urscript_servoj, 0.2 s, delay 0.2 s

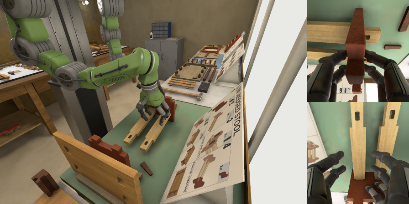R joints -14 -18 61 65 140 130 -30, 471 -68 113, 5 13 -99, -100 2 -5, 57, tips 19 -37 146, 18 37 146, -18 37 146, -18 -36 146. L joints -28 -31 38 103 135 107 81, 426 69 96, 42 -1 -91, 2 100 0, 11, tips 19 13 146, 18 -14 146, -18 -14 145, -18 13 145. Torso joints 772. Base. Camera 699 -485 485, -42 74 -52, 88 47 -4
servoj([-0.2506, -0.3164, 1.0668, 1.1429, 2.4358, 2.2770, -0.5288]) # right
rq_move(139) # right
set_thumb([0.019, -0.037, 0.146]) # right
set_index([0.018, 0.037, 0.146]) # right
set_middle([-0.018, 0.037, 0.146]) # right
set_ring([-0.018, -0.036, 0.146]) # right
servoj([-0.4849, -0.5390, 0.6710, 1.7951, 2.3611, 1.8597, 1.4152]) # left
rq_move(233) # left
set_thumb([0.019, 0.013, 0.146]) # left
set_index([0.018, -0.014, 0.146]) # left
set_middle([-0.018, -0.014, 0.145]) # left
set_ring([-0.018, 0.013, 0.145]) # left
set_torso([0.772])
set_base([0.000, 0.000, 0.0000])

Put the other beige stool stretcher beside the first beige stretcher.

servoj([-0.2388, -0.5697, 1.1968, 1.4495, 2.4027, 2.1726, -0.4887]) # right
rq_move(138) # right
set_thumb([0.019, -0.037, 0.147]) # right
set_index([0.018, 0.038, 0.146]) # right
set_middle([-0.018, 0.038, 0.146]) # right
set_ring([-0.018, -0.037, 0.146]) # right
servoj([-0.5926, -0.4778, 0.6654, 1.7291, 2.1940, 1.9447, 1.4287]) # left
rq_move(255) # left
set_thumb([0.019, -0.017, 0.129]) # left
set_index([0.018, 0.030, 0.115]) # left
set_middle([-0.018, 0.028, 0.116]) # left
set_ring([-0.018, -0.027, 0.119]) # left
set_torso([0.775])
